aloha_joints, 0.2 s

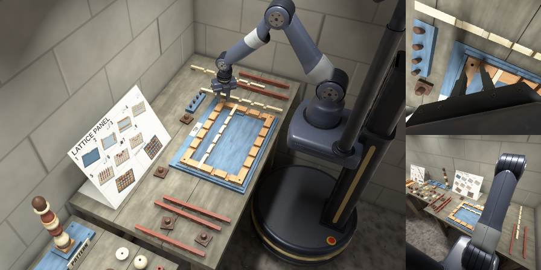R joints -2 49 89 1 42 52, 520 22 67, 0 1 -100, -77 -64 -1, 32. Torso joints 539. Base. Camera 36 1237 1227, 30 -61 -73, -90 -43 -1
[-0.043, 0.855, 1.550, 0.015, 0.731, 0.912, 0.29, 0.539, 0.000, 0.000, 0.000]

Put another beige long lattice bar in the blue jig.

[0.085, 0.898, 1.452, -0.003, 0.792, 0.553, 0.29, 0.539, 0.000, 0.000, 0.000]
